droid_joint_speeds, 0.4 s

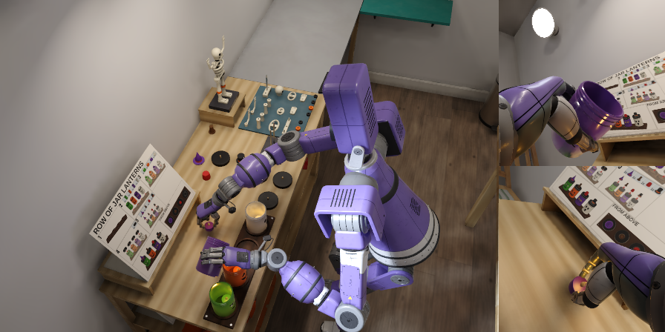R joints 89 -1 -83 54 45 -46 39, 606 138 53, -2 8 -100, 89 46 2, 18, tips 15 23 124, 15 68 125, 7 44 66, -10 40 59. L joints 3 34 3 130 133 39 -91, 483 338 215, 84 13 -53, -46 -36 -81, 76, tips 15 1 125, 21 -89 125, 4 -90 125, -13 -89 121. Torso joints 437. Base. Camera 54 939 1552, 26 -59 -77, -94 -34 -6

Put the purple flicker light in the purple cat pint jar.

[-0.21, 0.41, 0.36, 1.20, -0.49, -0.19, 1.36, 0.97, 0.000, 0.000, 0.000, 0.000, 0.000, 0.000, 0.000, 0.003, -0.007, 0.000, 0.002, -0.004, 0.00, 0.00, 0.00, 0.01, 0.01, 0.01, 0.00, 0.37, -0.003, 0.000, 0.000, 0.000, 0.000, 0.000, 0.000, 0.000, 0.000, 0.000, 0.000, 0.000, -0.001, 0.000, 0.000, 0.000]
